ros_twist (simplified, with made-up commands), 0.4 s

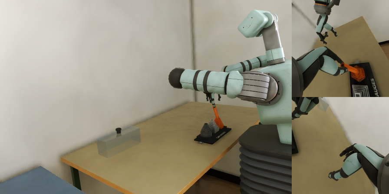R 499 -291 147, 0 0 -100, 89 46 0, 41, tips 13 3 104, 13 75 105, 5 37 62. L 420 -132 152, -25 -2 -97, -48 87 11, 4, tips 13 -27 105, 13 -51 106, 6 -37 53. Base. Camera -160 1089 507, 66 -73 -20, -75 -66 -8

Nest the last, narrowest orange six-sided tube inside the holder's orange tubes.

right_twist: {linear: {x: 0.000, y: 0.000, z: 0.000}, angular: {x: 0.00, y: 0.00, z: 0.00}}
right_gripper: {position: 0.040}
right_thumb: {thumb_x: 0.000, thumb_y: 0.000, thumb_z: 0.000}
right_index: {index_x: 0.000, index_y: 0.000, index_z: 0.000}
right_middle: {middle_x: 0.000, middle_y: 0.000, middle_z: 0.000}
left_twist: {linear: {x: -0.050, y: 0.000, z: 0.001}, angular: {x: 0.00, y: -0.59, z: 0.00}}
left_gripper: {position: 0.000}
left_thumb: {thumb_x: 0.000, thumb_y: 0.000, thumb_z: 0.000}
left_index: {index_x: 0.000, index_y: 0.000, index_z: 0.000}
left_middle: {middle_x: 0.000, middle_y: 0.000, middle_z: 0.000}
cmd_vel: {linear: {x: 0.000, y: 0.000}, angular: {z: 0.000}}
